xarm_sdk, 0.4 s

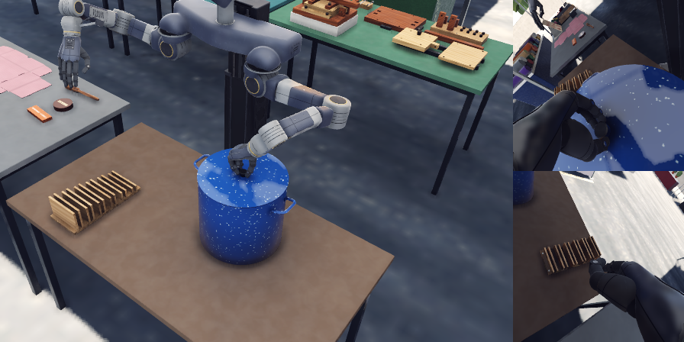R 401 -402 402, -12 -8 -99, 81 56 -14, 19, tips 51 87 76, 21 120 117, 4 123 122, -13 124 115, -30 109 99. L 366 351 299, 1 1 -100, 1 100 1, 18, tips 15 -30 124, 24 -65 125, 6 -63 125, -10 -43 56, -22 -42 51. Base. Camera 1377 1083 1345, -64 -43 -64, -59 81 5
right.set_servo_cartesian([401.2, -401.8, 401.6, -171.9, 0.0, 124.7])
right.set_gripper_position(170)
right.move_thumb(51.1, 87.1, 76.4)
right.move_index(20.7, 120.0, 116.8)
right.move_middle(3.8, 122.5, 122.1)
right.move_ring(-13.4, 123.8, 115.5)
right.move_little(-29.7, 108.6, 99.3)
left.set_servo_cartesian([366.0, 351.2, 299.1, 179.3, 0.5, 179.4])
left.set_gripper_position(161)
left.move_thumb(14.5, -30.4, 124.3)
left.move_index(23.7, -64.6, 125.1)
left.move_middle(5.8, -62.7, 125.1)
left.move_ring(-10.0, -43.4, 55.6)
left.move_little(-21.8, -42.0, 50.7)
base.move(0.0, 0.0, 0.0)

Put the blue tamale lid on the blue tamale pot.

right.set_servo_cartesian([401.0, -402.0, 401.7, -172.0, 0.0, 124.7])
right.move_thumb(51.2, 86.7, 75.5)
right.move_index(20.8, 120.1, 116.8)
right.move_ring(-13.5, 123.7, 115.5)
right.move_little(-29.8, 108.6, 99.4)
left.set_servo_cartesian([366.0, 350.3, 300.7, 179.3, 0.4, 179.4])
left.set_gripper_position(207)
left.move_thumb(14.6, -27.2, 124.4)
left.move_index(23.8, -68.0, 125.3)
left.move_middle(5.7, -66.0, 125.4)
left.move_ring(-10.1, -43.7, 55.4)
left.move_little(-21.4, -42.0, 50.7)
